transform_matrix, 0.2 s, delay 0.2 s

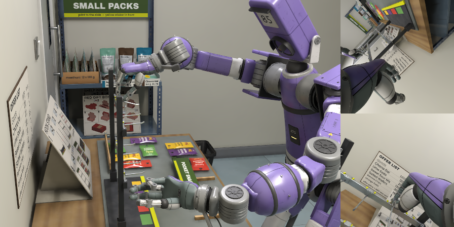R 649 -146 381, 40 -12 -91, 87 -24 42, 0, tips 15 36 124, 17 56 125, 7 45 62, -10 43 56. L 766 267 252, 99 -11 11, 10 99 11, 40, tips 15 -19 125, 24 -74 125, 7 -74 125, -10 -40 66. Base. Camera 1111 1102 757, -43 -85 -31, -89 45 2
right matrix: 0.269 0.874 0.405 0.649 0.963 -0.244 -0.115 -0.146 -0.002 0.421 -0.907 0.381; gripper: 0.000; thumb: 0.015 0.036 0.124; index: 0.017 0.056 0.125; middle: 0.007 0.045 0.062; ring: -0.010 0.043 0.056
left matrix: 0.123 0.097 0.988 0.766 0.094 0.990 -0.109 0.267 -0.988 0.106 0.113 0.252; gripper: 0.040; thumb: 0.015 -0.019 0.125; index: 0.024 -0.074 0.125; middle: 0.007 -0.074 0.125; ring: -0.010 -0.040 0.066
base: 0.000 0.000 0.000

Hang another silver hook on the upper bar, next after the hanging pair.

right matrix: 0.278 0.869 0.410 0.652 0.961 -0.254 -0.113 -0.147 0.006 0.425 -0.905 0.373; thumb: 0.016 0.046 0.120; index: 0.018 0.046 0.122
left thumb: 0.014 -0.019 0.124
